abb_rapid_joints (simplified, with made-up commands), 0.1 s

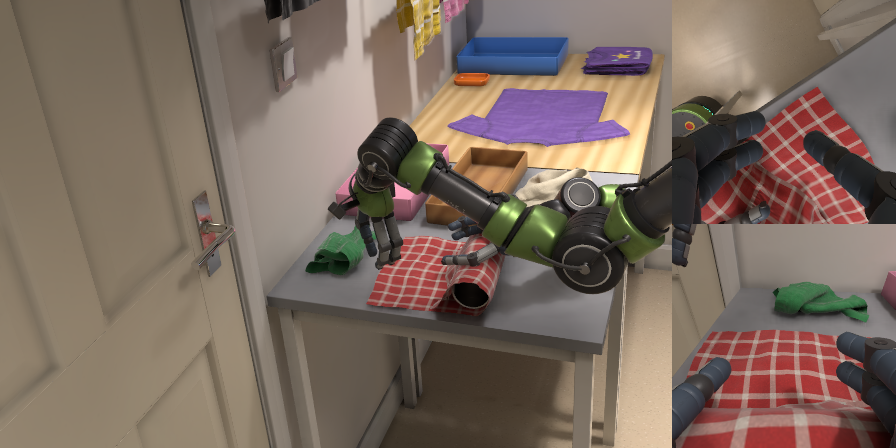R joints -23 -1 100 48 -37 45, 629 31 77, 95 15 -26, 19 -98 10, 75, tips 0 -47 145, 12 45 147, -12 45 147. L joints 0 37 82 21 -84 150, 712 178 127, -1 0 -100, 82 -57 0, 27, tips 0 23 145, 12 -22 147, -12 -22 147. Torso joints 559. Base. Camera 129 1275 849, 46 -76 -47, -88 -46 -11
T_ROB_R: MoveAbsJ [-23.1,-0.8,100.0,48.4,-36.6,45.3], v10, fine, tool0;
T_ROB_R: g_MoveTo 74.8;
T_ROB_R: Set_thumb [0.0,-46.9,145.0];
T_ROB_R: Set_index [11.5,44.9,146.6];
T_ROB_R: Set_middle [-11.5,45.1,146.7];
T_ROB_L: MoveAbsJ [-0.2,36.5,81.9,21.5,-84.4,150.1], v10, fine, tool0;
T_ROB_L: g_MoveTo 27.4;
T_ROB_L: Set_thumb [0.0,22.6,145.2];
T_ROB_L: Set_index [11.5,-21.6,146.6];
T_ROB_L: Set_middle [-11.5,-22.1,146.5];
Set_torso [558.6];
Set_base [0.0,0.0,0.0];

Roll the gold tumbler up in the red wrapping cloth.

T_ROB_R: MoveAbsJ [-23.8,-3.1,102.7,47.2,-36.3,46.1], v150, fine, tool0;
T_ROB_R: g_MoveTo 75.5;
T_ROB_R: Set_thumb [0.0,-47.3,144.7];
T_ROB_R: Set_index [11.5,45.2,146.6];
T_ROB_L: g_MoveTo 28.0;
T_ROB_L: Set_thumb [0.0,23.5,145.4];
T_ROB_L: Set_index [11.5,-22.3,146.4];
T_ROB_L: Set_middle [-11.5,-22.0,146.6];
Set_base [-0.1,0.1,0.0];
